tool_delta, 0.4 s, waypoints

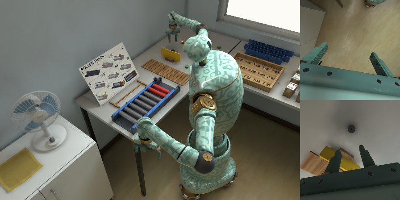R 141 1063 1861, 1 100 -1, 97 0 25, 46. L -65 1030 702, -1 100 1, 92 1 -39, 110. Base. Camera 1998, -3 69 73, 100 5 0

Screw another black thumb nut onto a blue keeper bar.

R531521567499501489500 L500500500500500500500 B500500500
